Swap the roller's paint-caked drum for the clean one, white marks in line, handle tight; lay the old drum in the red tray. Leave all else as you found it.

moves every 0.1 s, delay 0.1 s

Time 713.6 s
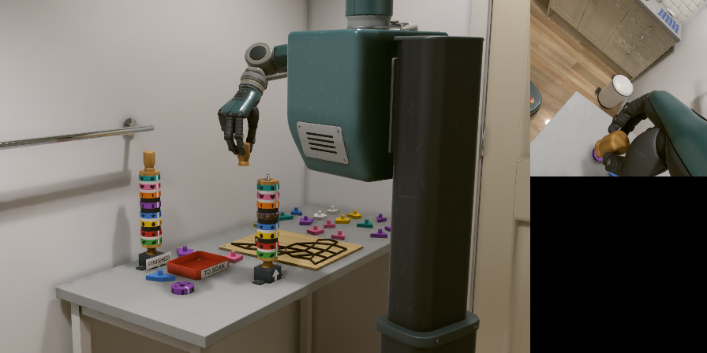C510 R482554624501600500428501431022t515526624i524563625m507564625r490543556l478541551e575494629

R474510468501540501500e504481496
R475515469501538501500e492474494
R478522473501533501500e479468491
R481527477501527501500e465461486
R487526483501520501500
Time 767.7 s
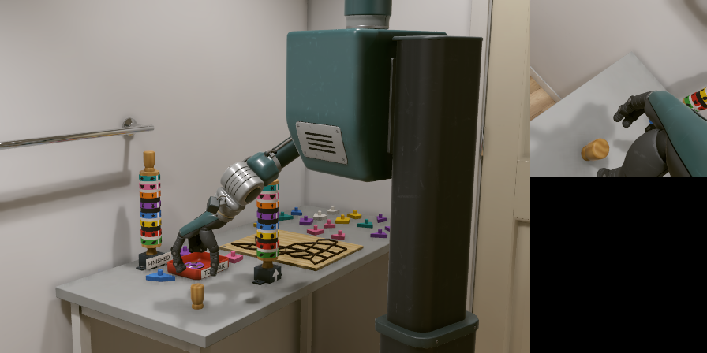C510 R461616599500600500407500537064t515507625i523586626m506586625r490540566l479539559e549529625

hold
hold
R500505499t500502500i500498500m501497500
R500512499t500508500i500492500m501492500
R500520499t500501500i500499500m500499500
R500525499t500507500i500497500m500497500r500500499l500500499
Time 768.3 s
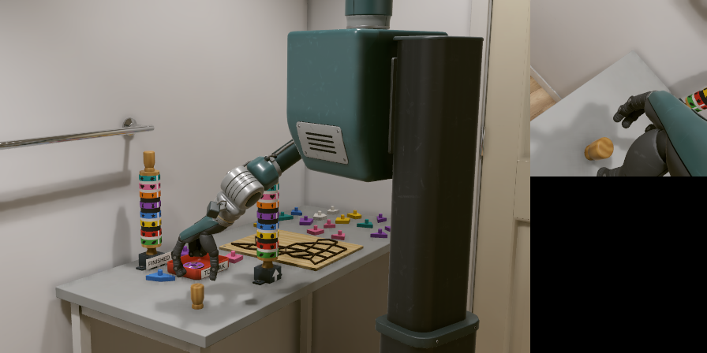C510 R461620599500600500407500537055t515511625i523581626m507581625r490540566l479539559e549532624

R500523499t500502500i500497500m500496500r500500501l500500501
R500516499t500504500m500495500
R500507498501499500500t500504500i500495500m500495500r500500501l500500501
Rt500504500i500496500m500497500
R500500498500500500500t500505499m500497499r500500499l500500499
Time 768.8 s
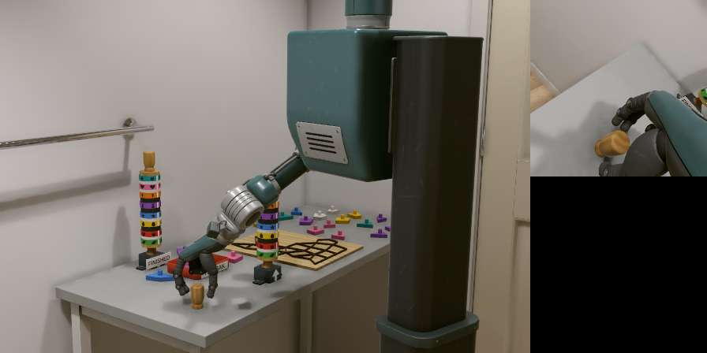C510 R461628599500600500407500536046t515516625i523577626m506577625r490540567l478539560e549537622

Rt500501500m500499500
hold
R500499499
hold
R500499500t500501500
Re498496501
hold
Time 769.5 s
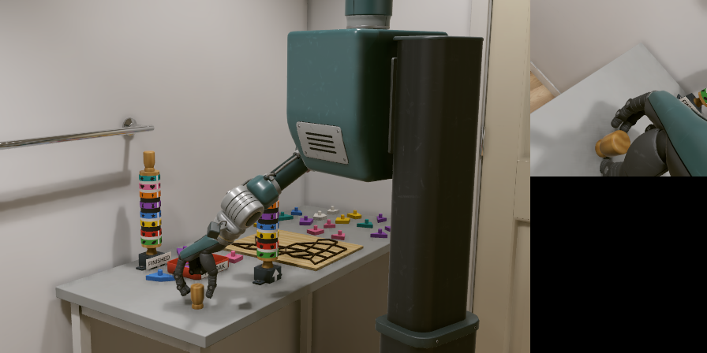C510 R461628599500600500407500537042t515518625i523575626m506575625r490540566l478539559e548537622

hold
hold
Rt500505500i500495500m500495500
hold
Rt500505500i500494500m500495500
Rt500505500i500494500m500495500
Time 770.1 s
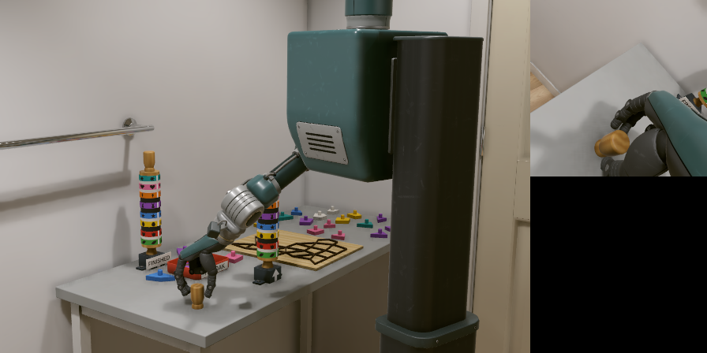C510 R461628599500600500407500537033t515523625i523570626m506571625r490540566l478539559e548537622

Rt500504500i500494500m500495500
Rt500505500i500494500m500495500
Rt500505500i500494500m500495500
Rt500500499i500499500m500495500
Rt500505499i500497499m500498499
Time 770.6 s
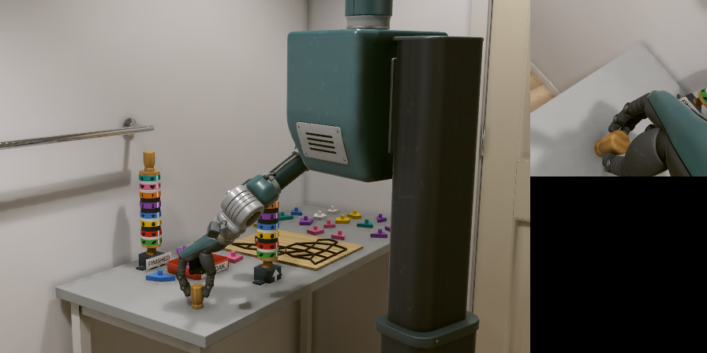C510 R461628599500600500407500537025t515525625i524564626m506565626r490540566l478539559e548537622

Rt501512497i499495498m500497498r500501498l501501498
Rt501517496i499493498m500496498r500500497
Rt501513497i499494498l501501497
Rt501513497i499493498r500500497
Rm499494498r500500497l500500498
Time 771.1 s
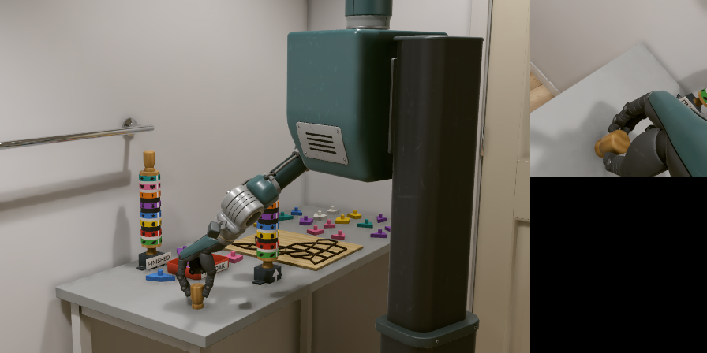C510 R461628599500600500407500537023t515527624i524564626m507565625r490540563l479540556e548537622

Rl500500498
Rr500500497l500500498
Rt502514497i499492498l500501498
R500496499r500501497l500501498
R500489499t502514496m500494497l500501498
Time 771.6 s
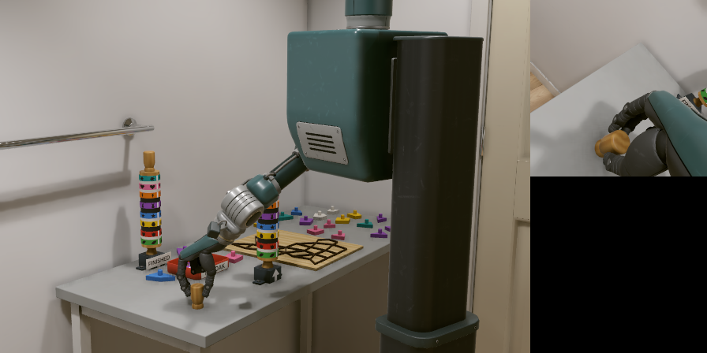C510 R461628599500600500407500537023t515527625i524564626m506565625r490540559l479540554e548536622

R500480499500499500500t501515496l500501498
R500472500500498500500r499501498
R503466504500493500500m500493498e506469510
R508463508500484500500e511457512
R512464513500475499500t502516495i498491497r500502499e511444511
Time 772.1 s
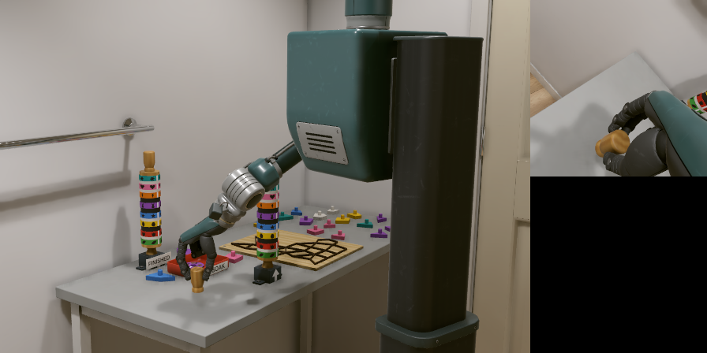C510 R462615600500600500404500529022t515527624i524564626m506565625r490542556l478542551e552523626

R516465516500469499500
R513471515499473499500e495436499
R508481510499483500500e491452495
R505490504499489500500e487467493
R506493500499491499500e481470490
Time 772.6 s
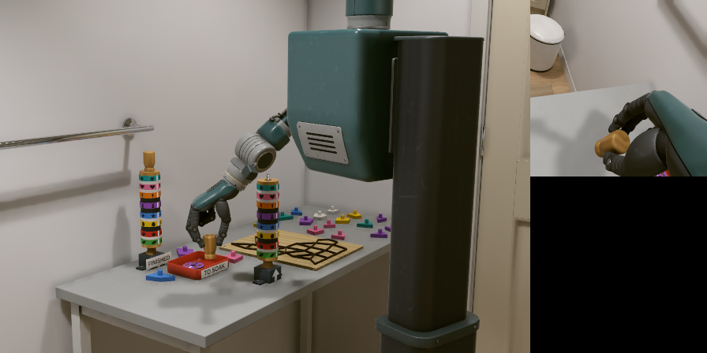C510 R469600608500600499401500486022t515527624i524564626m506565625r490543556l478542551e551497627

R503492502501493500500e483473490
R500492504502494501500e503496500
R502493503501494500500e530525512
R507493502499493499500e538535514
R507492504499492499500e531528509
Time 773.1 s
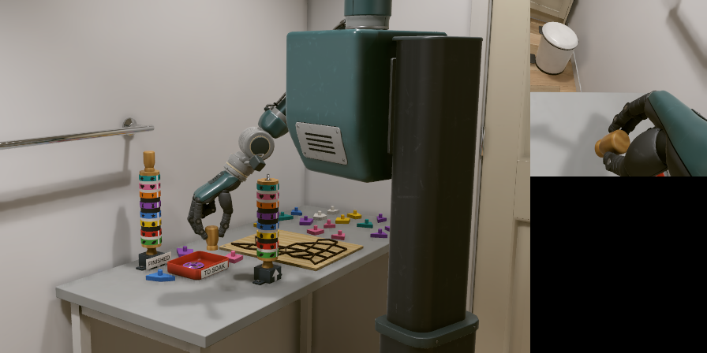C510 R470596610500600500403500474022t515527624i524564626m506565625r490543556l478542551e557498628

R506488504500488500500e528529506
R509480509500480500500
R514472516500473500500
R517468518500468500500
R517466518500466500500
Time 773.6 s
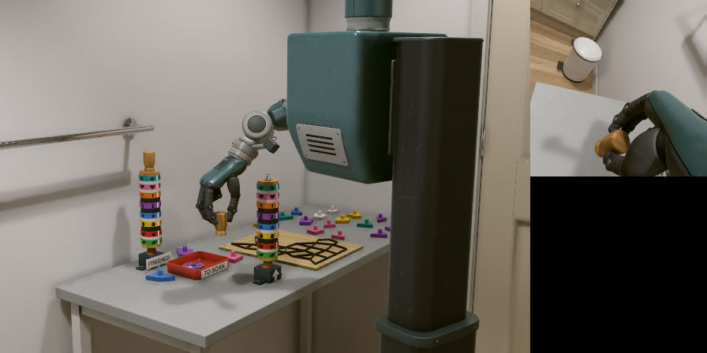C510 R476585617500600500421500439022t515527624i524564626m506565625r490543556l478542551e570510630

R516465518499465500500
R516466518499465499500
R516467519500465499500e483492499
R517468520501464499500e477489499
R517470521501463499500e474489498
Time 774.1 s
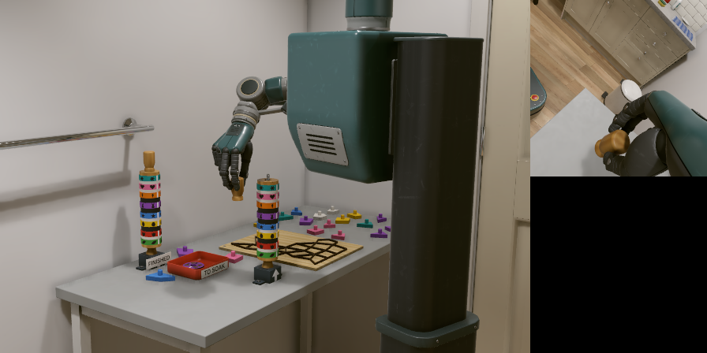C510 R485567628499600499473499404022t515527624i524564626m506565625r490543556l478542551e565508630

R518474522500462499500e473486496
R519478523500460499500e471484495
R520481523501459499500e473487495
R520483523501458499500e478487494
R519488522501458499500e480481493
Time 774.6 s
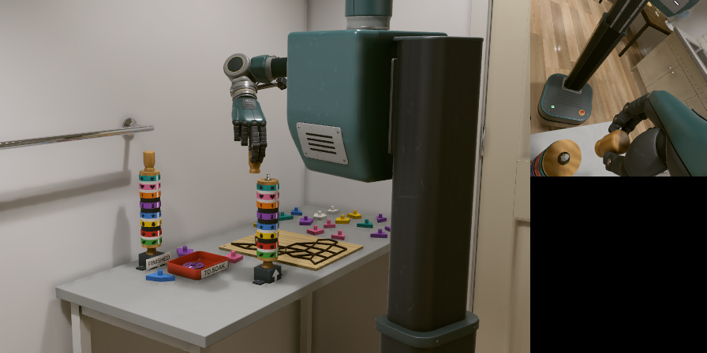C510 R495556641498600498544499410022t515527624i524564626m506565625r490543556l478542551e554501628

R515497517502460499500e482480494
R510504511502464499500e487486495
R505508505502473499500e490494497
R501509501501483499500
R500505499501492499500
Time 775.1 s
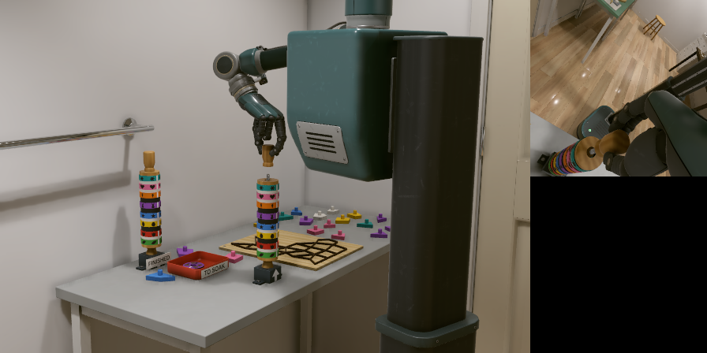C510 R500558646499600499585500447022t515527624i524564626m506565625r490543556l478542551e549495626

hold
Rt501516496i499490497m500492497
R500499498501500500500
hold
hold
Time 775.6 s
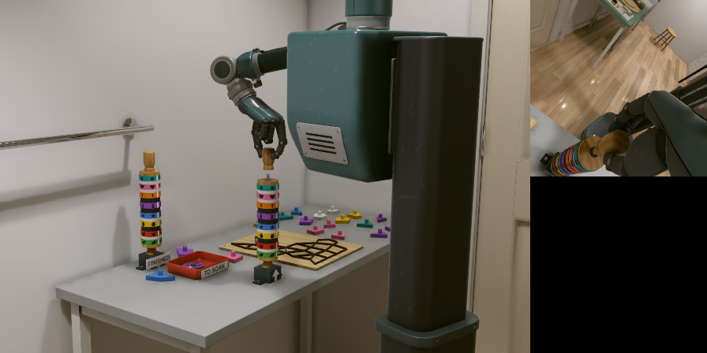C510 R500558646500600500586500449022t515527624i524564625m506565625r490543556l478542551e549495626

R499502500499500500500
R499504500498500499500
R499505500
R499506499
R500506499
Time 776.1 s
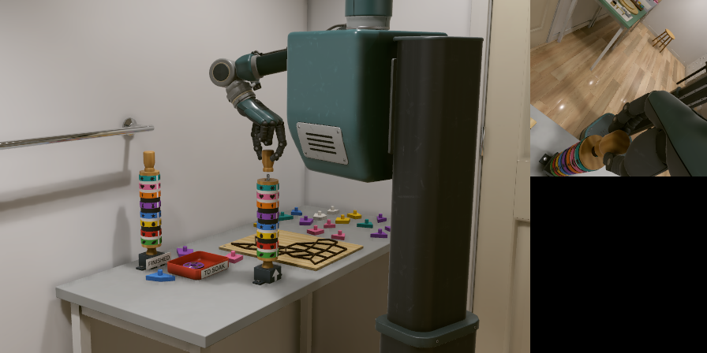C510 R500560647501600498586498449022t515527624i524564625m506565625r490543556l478542551e547497626

R500505498
R500504498
R500505498500504500500
R500505498500523500500
R501505498500544500500e510510504
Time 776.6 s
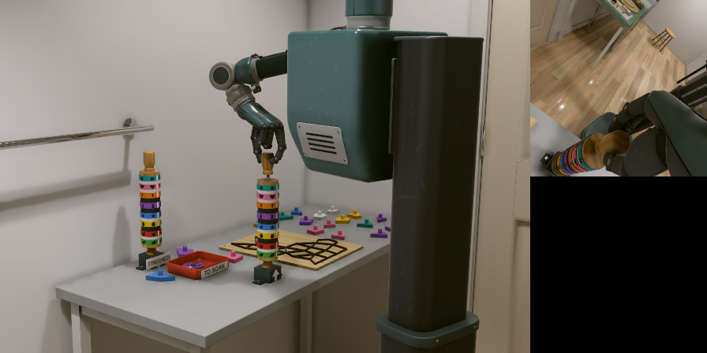C510 R500562647500600498583498444022t515527624i524563625m506564625r490543556l478542551e548499626

R502503499500555500500e522509506
R502499499500557500500
R502499499500558500500e542503507
R502500498500558500500t504515496m500491496
R502500498501558500500e556495502
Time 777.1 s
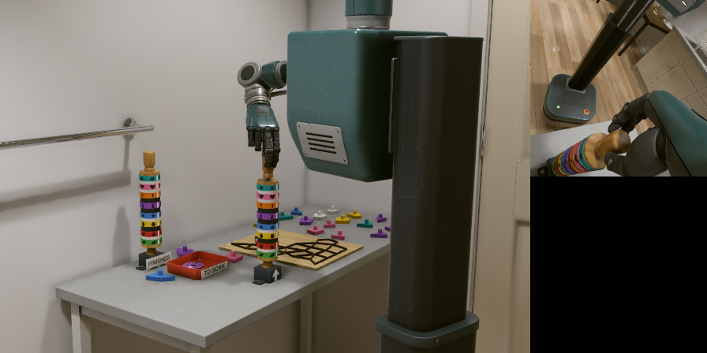C510 R500563647499600498488498401022t513528624i524564625m506566625r490543556l478542551e567501630

R501500498500558500500
R501500498500558500500e558493493
R501500497501557500500
R501500497501553500500t505515496e544487488
R501500497501549501500
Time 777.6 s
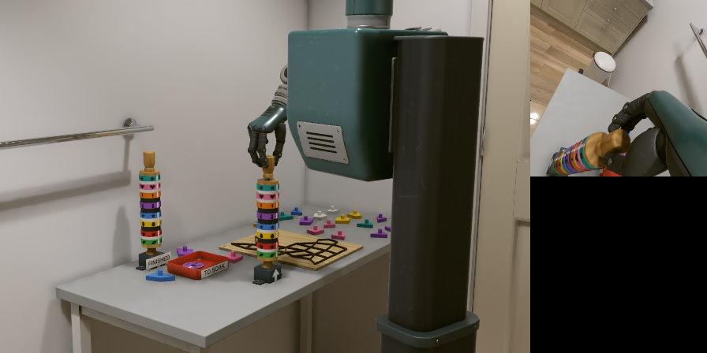C510 R500563646498600500409498459022t514528624i524564626m507566625r490543556l478542551e594496626

R501500497501542501500e520477489
R501500497500533501500
R501500497500527500500
R500500497500524500500e492471494
R500500497501524499500e488467493
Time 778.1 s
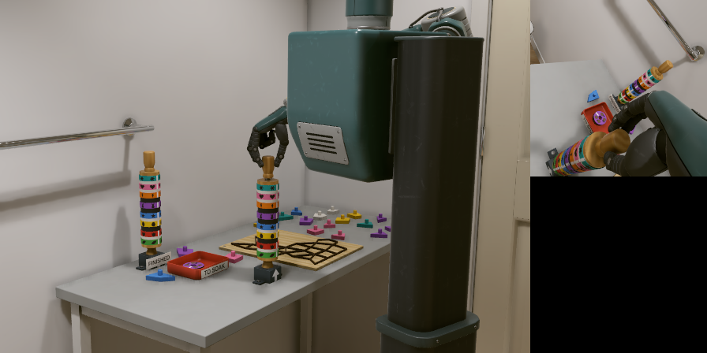C510 R500563646497600500402497518022t515528624i524564626m507565625r490543556l478542551e598483622

R501500497501524499500e490478495
R501500496500523500500e496493498
R501500497500523500500e501505502
R500500497501523499500e502514505
R500500497501525499500e500518507
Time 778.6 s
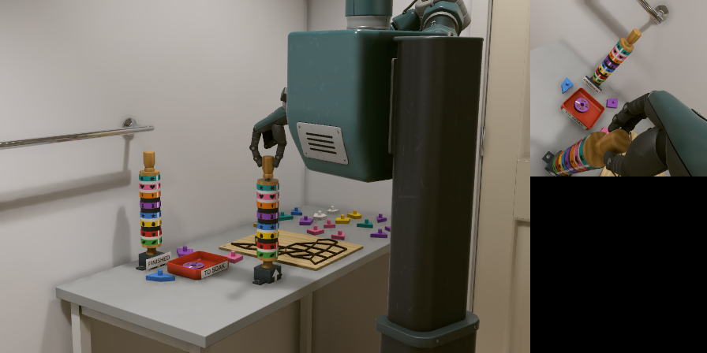C510 R500563646498600501415498553022t515528624i524564626m507565625r490543556l478542551e596480621

R500500497501535500500e494524510
R499500498501548500500t504515496i497489497e480527514
R499499498501556500500
R498499498500558499500
R498499498501557499500e445498506
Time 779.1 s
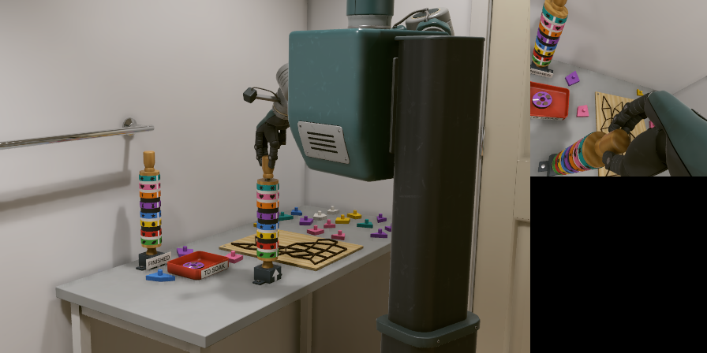C510 R500563646500600501488499599022t517528624i523565626m506565625r490543556l478542551e582488627

R499499499501557499500e445499502
R499499499501558499500e447501499
R499499499500558499500e452504497
R499499500500557499500t502516496
R500499500500556499500e465506495
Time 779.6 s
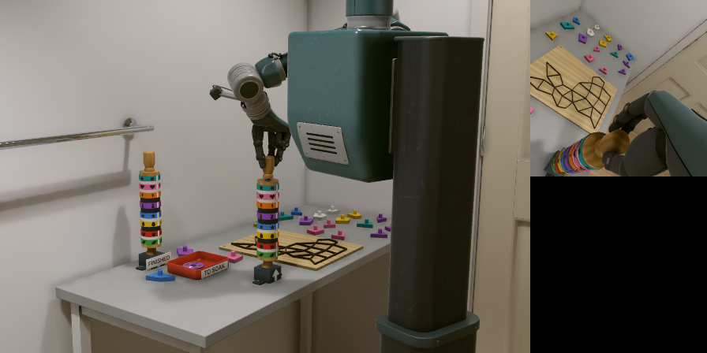C510 R500564646501600500573499568022t516527624i523564626m506565625r490543556l478542551e557490626

R500499499501539499500
R499499499501517499500e487497496
hold
hold
R499498499500497500500t502514497i499491498m500493498
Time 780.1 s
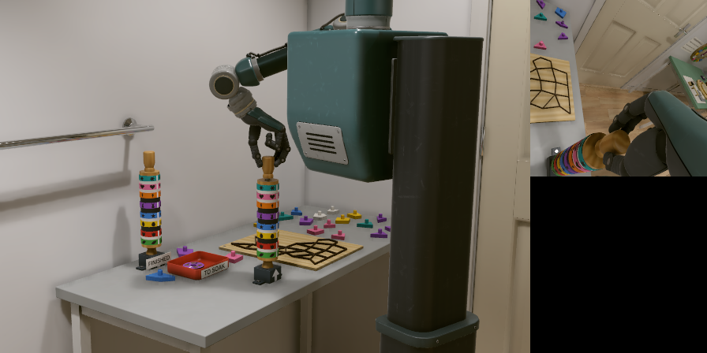C510 R500564647502600499596499529022t515527624i523564626m506565625r490543556l478542551e550489625

R500497498500493501500t501506499i500496499m500497499
R500497498500483501500t500499500i500500499m500501500
R500497499500471501500t499499500i500501500
R499497499500457500500t499498500i499502500m500502500
R500499498500446500500t499498500i499502500m500502500e533489502
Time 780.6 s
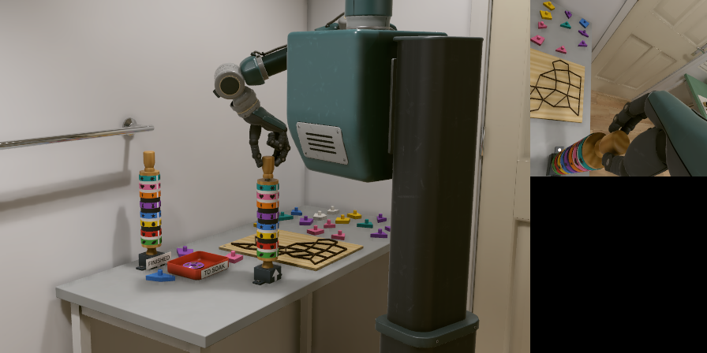C510 R500563647501600499576500565027t516525625i523566626m506567625r490543556l478542551e558486626

R500500498500441500500t500496500i500505500m500504500
R500500498499440500500i500505500m500505500r500499502l500500503e549495501
R500500498499440500500t500498500i501504500m500503500r500498506l500499504e557510501
R500499498500441500500r500498504l501498506
R501500498500444500500t500501500r500498506l500499503
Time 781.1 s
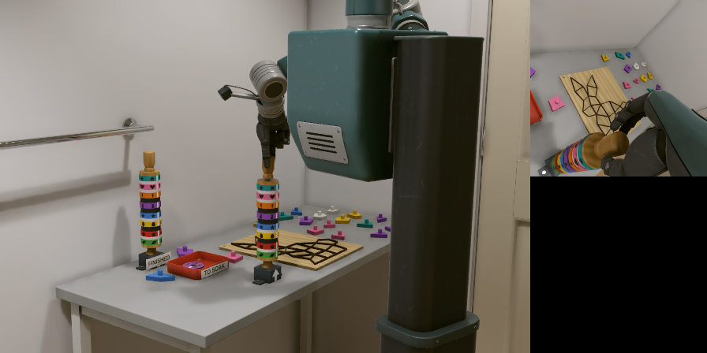C510 R500563646501600499487501599035t515522625i523571626m506572625r490542559l478541554e584486626

R500500498500447501500r500499505e544512493
R500500499499454501500r500499505l500500502
R500500499499461501500r500500502
R500500499499466500500r500500501
R500500499500467500500
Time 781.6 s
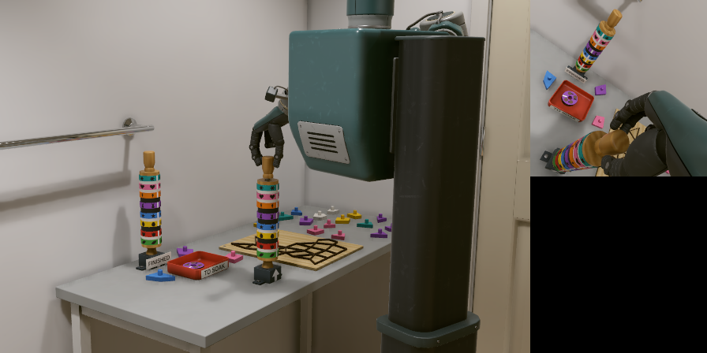C510 R500563646501600500417501555034t515522625i524571626m506572625r490540565l478540558e599490623

R499499500500467501500r500500501l501500501e509516500
R500499499500467501500e505528503
R501500499500467500500e502533504
R501500498499464500500l500499501
R500500498499459500500
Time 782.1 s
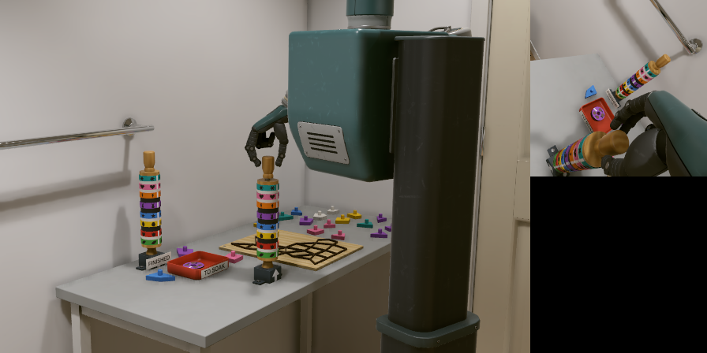C510 R500563647500600501400500498034t515522625i524571626m506572625r490540566l479540559e600502625

R499499498500456500500
R499500498500450500500
R500500498500444500500
R500500498499441500500e444508509
R500499498499440499500
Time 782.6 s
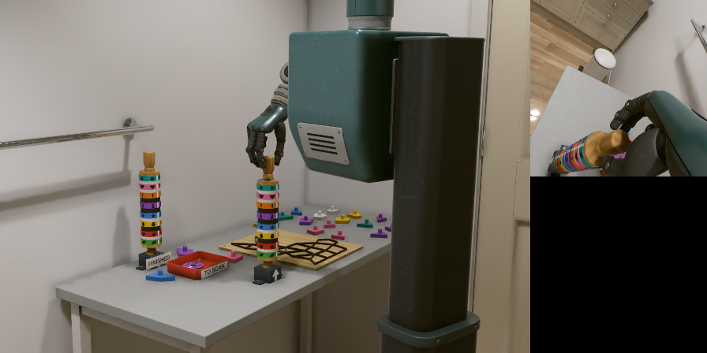C510 R500563647499600500439500421034t515522625i524571626m506572625r490540566l479539560e580509630

R499498498500440499500e438500501
R500499498501440499500
R500499499501440499500e449492494
R501499499501440499500e458484493
R500497499501440499500e468477492
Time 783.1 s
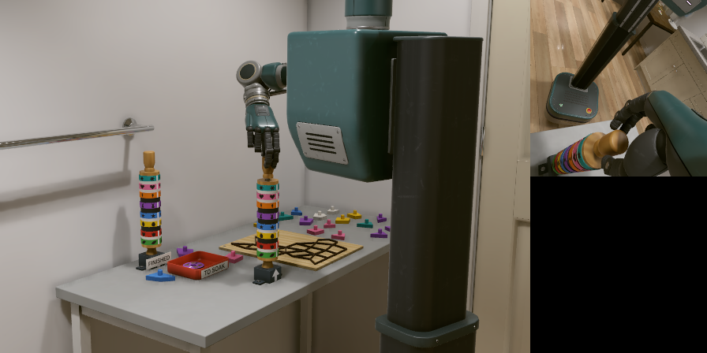C510 R500563646499600499552500415034t515522625i524571626m506572625r490540566l479539560e554505628

R501498499501441499500e479480494
R501498500501459499500
R500499500501483499500
hold
R500500499
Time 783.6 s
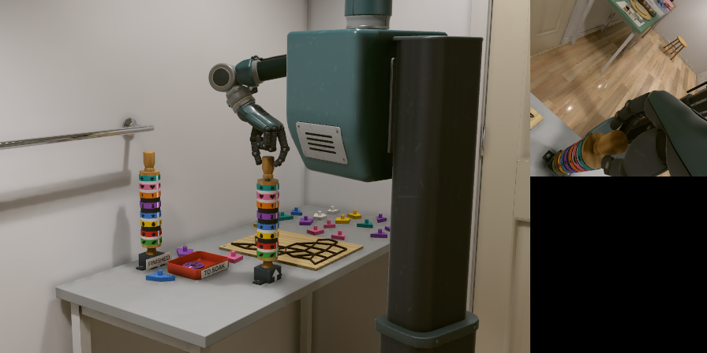C510 R500563647500600500591500458034t515522625i524571626m506572625r490540566l479539560e549500627

Rt500503500i500497500m500498500
Rt500506500i500494500m500495500
R500499499500501500500t499506500i500494500m500495500
Rt499506500i500494500m500495500
R500500499500502500500t500501500i500494500m500495500
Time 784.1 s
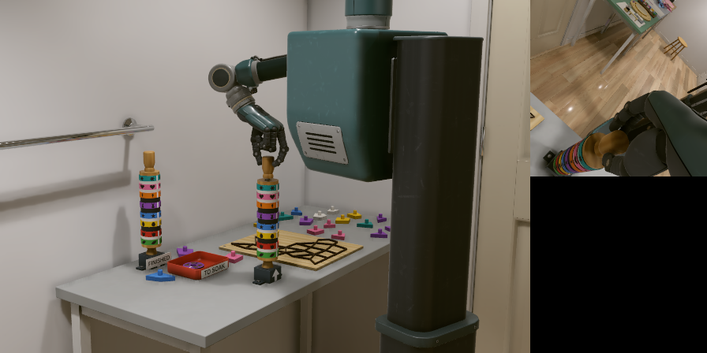C510 R500563647500600500590500457026t515526625i524566626m506568626r490540566l479539560e549500627

R500500498500503500500t501504499i500497499m500498499
R500500498500505500500t501511497i499495498m500496498r500500498l500500498
R500500498501513500500t502518495i499494497m500494497r500500497l501500497e500502500
R500500498501525500500t502518494i498493497m500493497
R500500498500539500500i498492498m499492497r500500497l501501497e505507502
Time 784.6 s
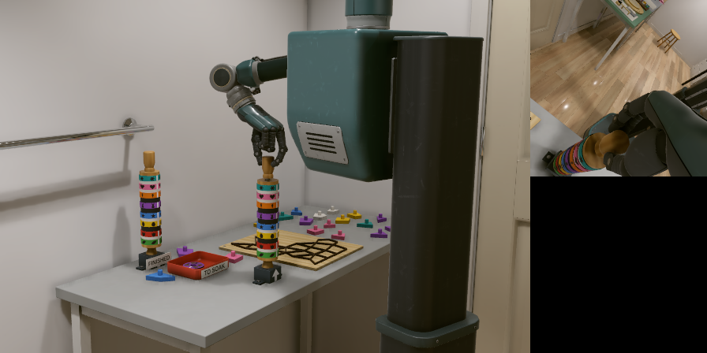C510 R500563647500600500583500444023t514528625i524565625m507566625r490540564l479539558e550501627

R501500498500551500500t503517495r500500497
R501500498501558500500i499491498l501500498e528506506
R500500498501560500500r500500497l500500498
R500500498501560500500
R500501498501560501500r500500497l500500498e556500502
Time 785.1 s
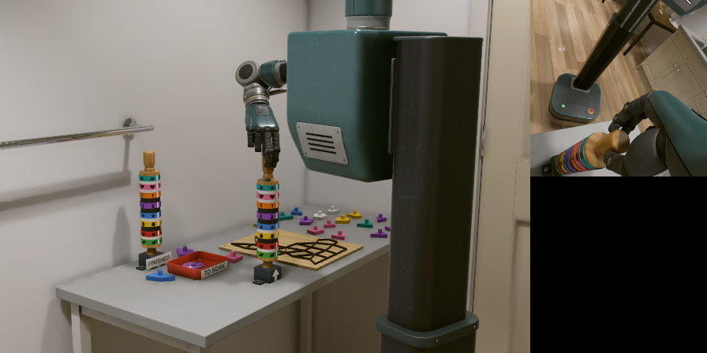C510 R500563647501600500500500400022t515528624i524565625m506566625r490540560l479540554e567504630

R500501498501559501500
R500501498501559500500r500501498l500501498e555493494
R499501498501557500500
R499501498502555500500e543488489
R500500499501549501500r499501499l500501499
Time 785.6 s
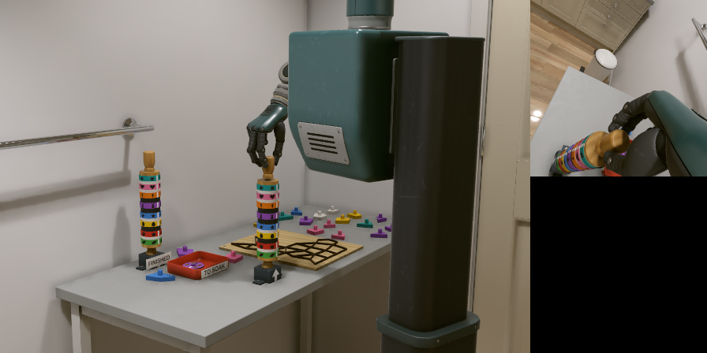C510 R500563647501600499412501452022t515528624i524565625m506566625r490541558l479541552e594499627

R499500499501540501500e521483491
R499500499501535500500
R499500499501533500500t501517495r500501499
R499500499501532500500
R499500499500532500500e501493498
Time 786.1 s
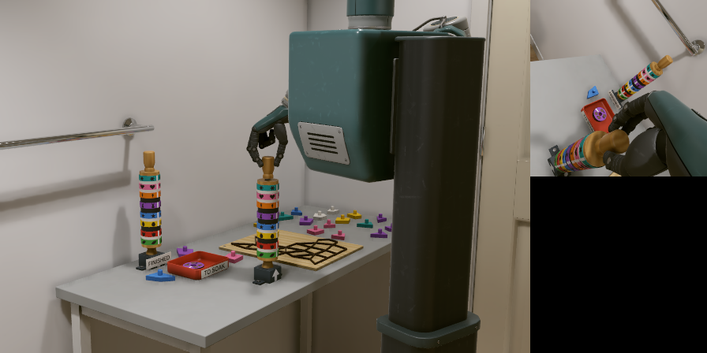C510 R500563646500600500402500520022t515528624i524565625m506565625r490542556l478541551e600489623

R499500499500532500500e503507501
R500500499501533500500e501518504
R500500500501538500500e493525507
R500500500501544500500e483522509
R500499500501551500500
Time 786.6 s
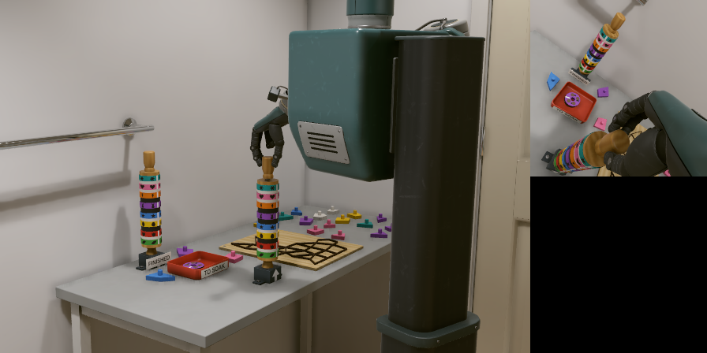C510 R500563646500600499433500574022t515528624i524564625m506565625r490542556l478541551e597497626

R499499500501556500500e457499511
R499499500501559500500e447495509
R500499500500560500500m501494498r500501499e443492505
R500499500500560499500
R500499499500560499500e449497499
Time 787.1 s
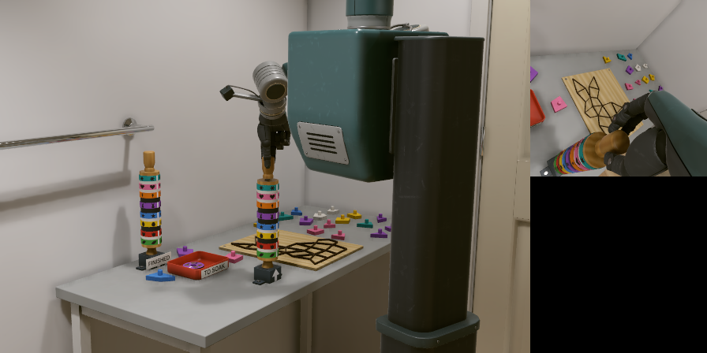C510 R500563646499600500529501596022t514528624i524564625m506565625r490542556l478541551e571496629

R501499499500560499500e450487494
R501499499500561499500e453481490
R500499498501548499500t504517496e466487491
R500498498500524500500
hold
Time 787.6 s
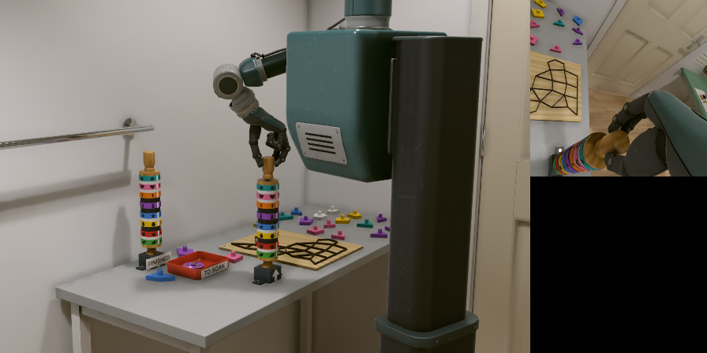C510 R500563647500600500596500530022t514528624i524564625m507566625r490543556l478541551e552490626

hold
hold
R500499499500498500500t502509498i499495499m500497499
R500499499500494500500t499500500i500499500m500499500
R500499499500483500500t500499500i500501500m500501500
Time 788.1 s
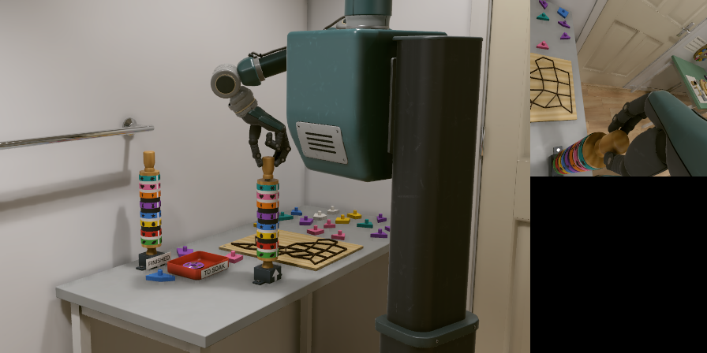C510 R500563647500600500594500533023t515527625i525565626m507566625r490543556l478541551e553490626

R500499499500471500500t500498500i500502500m500502500e513490500
R500499498500457500500t500498500i500502500m500503500
R500499498500446500500t499498500i500503500m500503500
R501500498500441500500t500496500i500505500m500504500r500499504l500500502e542490501
R500500498500441500500t500497500i499505500r500499503l500499503
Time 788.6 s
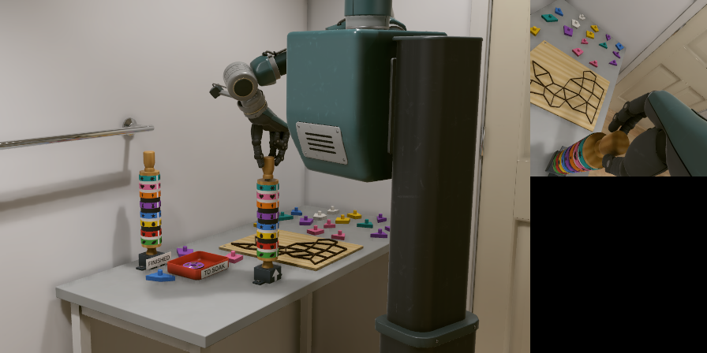C510 R500563647500600500551500586030t514524625i525567626m507569625r490543556l478541551e567485626

R499500498500440500500i499503500r500498507l501498506
R499500498499441500500t500500499r500499504e560518499
R500500498499444500500l500500503
R501500499500447501500r500500502l500500502e546513492
R500499499500453501500r500500502l500500502
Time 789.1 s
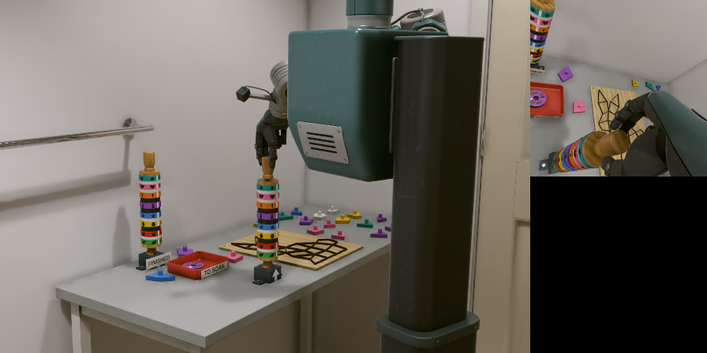C510 R500563646501600500441501581035t515522624i524571626m507572625r490541562l478540557e594490625

R499499499499460501500l501499502
R499500499499465500500r500500502
R500500500500466500500
R500500500500467501500r500500502e508519501
R500499499500467501500e506531503
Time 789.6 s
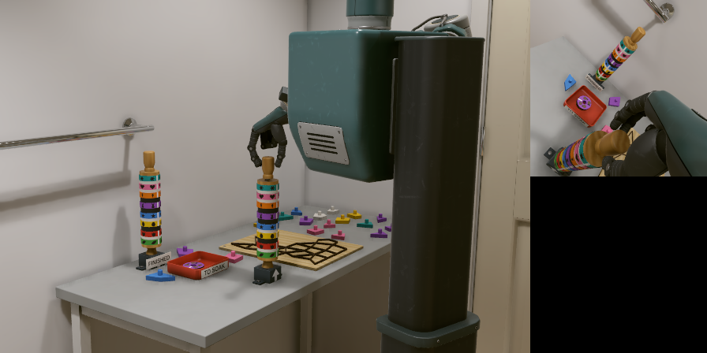C510 R500563647500600500404500527035t515522624i524571626m507572625r490541565l479539559e601494624

R501500498500466500500
R501500498500463500500
R499499498500459500500
R499500498499456500500
R499500498499450500500
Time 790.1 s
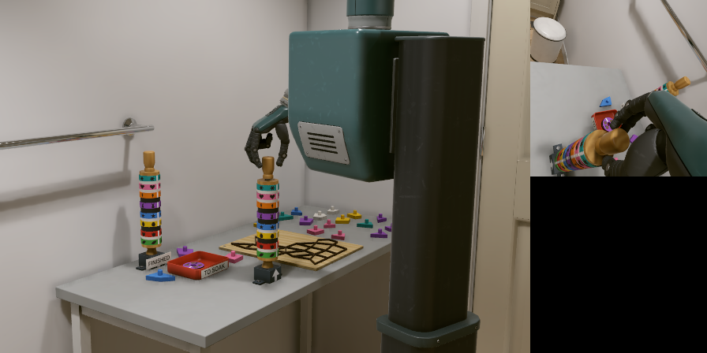C510 R500563647500600500409500459035t515522624i524571626m507572625r490541566l479539559e595505627

R500500498500444500500e451509511
R500499498500440500500
R499498499500439500500e439502504
R500499498500440499500
R500498499500440499500e444498496
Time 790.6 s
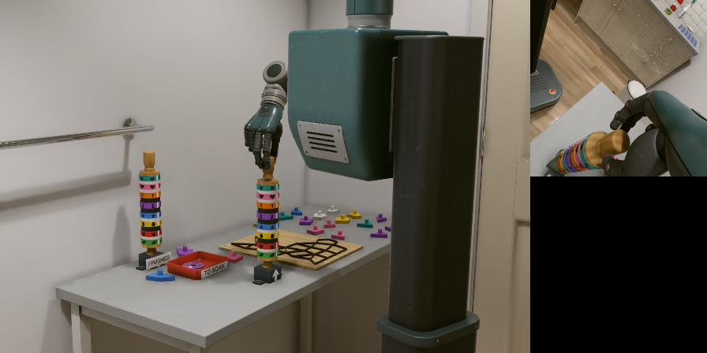C510 R500563647499600500481499402035t515522624i524571626m507572625r490541566l479539559e567508630

R501499499500440499500
R500498499501440499500e459489493
R500499499501440499500e469479492
R500498499501442499500
R501498499501462499500e491486496
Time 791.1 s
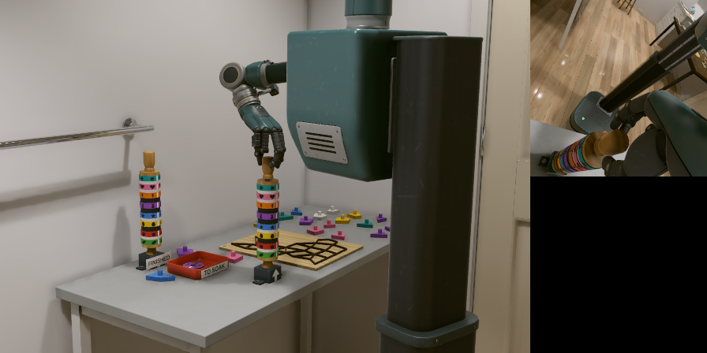C510 R500563646499600499578500438035t515522624i524571626m507572625r490541566l479539559e550501627

R501499499501485499500
hold
hold
Rt500501501i500497500m500498500
Rt500504501i500494500m500495500
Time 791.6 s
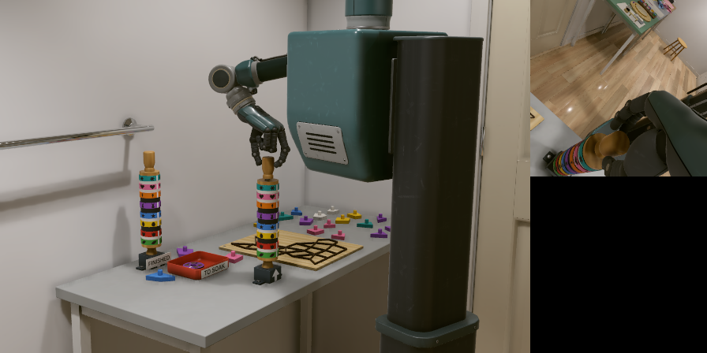C510 R500563647500600500590499457035t515522624i524571626m507572625r490541566l479539559e549499626

R500499498500502500500i500494500
Rt500506500i500494500m500495500
R500500499501503500500t500507500i500494500m500495500
R500500499501506500500t500502500i500498500m500495500
R500500499500516500500t501507498i499496499m499497499r500500499
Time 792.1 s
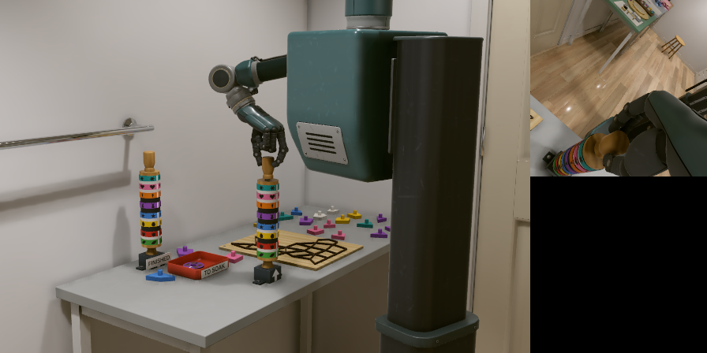C510 R500563647500600500589500454024t514526625i524564626m507566626r490541566l479539559e549500627

R500500499500528501500t502513496i499494497m499495497r500500497l500501498
R500500498501542501500t503518494i499491497m499493496l501500497e510509504
R500500498501553500500t503517495r500500497
R500500498501558500500i498490497m500491497r500500497l501500498e529507506
R501500498501559500500r500500497l500500498e539501506
